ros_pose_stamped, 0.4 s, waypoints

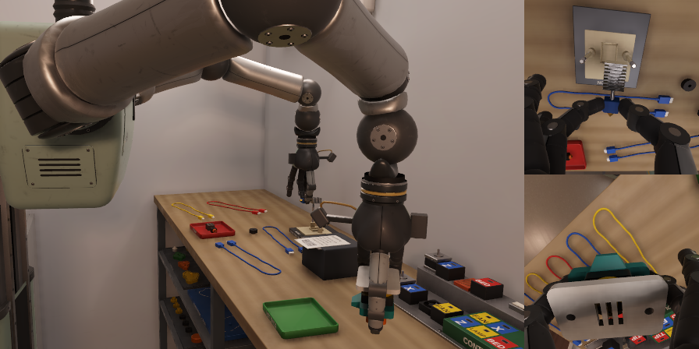R 484 -284 145, 0 1 -100, 41 91 1, 72, tips 0 -48 145, 23 79 145, 0 42 147, -23 78 145. L 594 504 125, 0 -1 -100, 11 -99 1, 13, tips 0 16 144, 23 -78 145, 0 -15 146, -23 -77 145. Base. Camera 210 -893 431, 18 97 -16, 98 -18 2
right_pose: {position: {x: 0.4841, y: -0.2839, z: 0.1447}, orientation: {x: 0.212, y: 0.977, z: 0.005, w: 0.000}}
right_gripper: {position: 0.0724}
right_thumb: {thumb_x: 0.0000, thumb_y: -0.0484, thumb_z: 0.1449}
right_index: {index_x: 0.0230, index_y: 0.0785, index_z: 0.1450}
right_middle: {middle_x: 0.0000, middle_y: 0.0417, middle_z: 0.1466}
right_ring: {ring_x: -0.0230, ring_y: 0.0779, ring_z: 0.1447}
left_pose: {position: {x: 0.5939, y: 0.5035, z: 0.1254}, orientation: {x: 0.999, y: 0.053, z: -0.001, w: 0.004}}
left_gripper: {position: 0.0128}
left_thumb: {thumb_x: 0.0000, thumb_y: 0.0159, thumb_z: 0.1443}
left_index: {index_x: 0.0230, index_y: -0.0779, index_z: 0.1453}
left_middle: {middle_x: 0.0000, middle_y: -0.0147, middle_z: 0.1460}
left_ring: {ring_x: -0.0230, ring_y: -0.0773, ring_z: 0.1448}
base: {forward: 0.0000, left: 0.0000, turn_left: 0.000}

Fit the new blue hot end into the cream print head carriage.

right_pose: {position: {x: 0.4842, y: -0.2842, z: 0.1448}, orientation: {x: 0.212, y: 0.977, z: 0.005, w: 0.000}}
right_gripper: {position: 0.0576}
right_thumb: {thumb_x: 0.0000, thumb_y: -0.0369, thumb_z: 0.1443}
right_index: {index_x: 0.0230, index_y: 0.0782, index_z: 0.1452}
right_middle: {middle_x: 0.0000, middle_y: 0.0230, middle_z: 0.1438}
right_ring: {ring_x: -0.0230, ring_y: 0.0785, ring_z: 0.1445}
left_pose: {position: {x: 0.5965, y: 0.5119, z: 0.0728}, orientation: {x: 0.999, y: 0.054, z: 0.000, w: 0.001}}
left_gripper: {position: 0.0000}
left_thumb: {thumb_x: 0.0000, thumb_y: 0.0065, thumb_z: 0.1411}
left_index: {index_x: 0.0230, index_y: -0.0775, index_z: 0.1454}
left_middle: {middle_x: 0.0000, middle_y: 0.0004, middle_z: 0.1398}
left_ring: {ring_x: -0.0230, ring_y: -0.0774, ring_z: 0.1448}
base: {forward: 0.0000, left: -0.0001, turn_left: 0.000}
